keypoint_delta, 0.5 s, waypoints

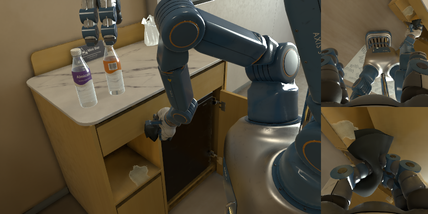R -48 577 815, -41 71 58, -10 -66 74, 6, tips 0 -13 112, 14 15 115, -19 15 115. L -102 98 478, 0 100 0, 3 0 100, 115, tips 0 72 116, 15 -71 117, -15 -71 117. Camera 1247, -4 51 86, 100 8 0

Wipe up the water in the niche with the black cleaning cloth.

R486632476475481502471485489t500509494i501489494m503490494 L500500500
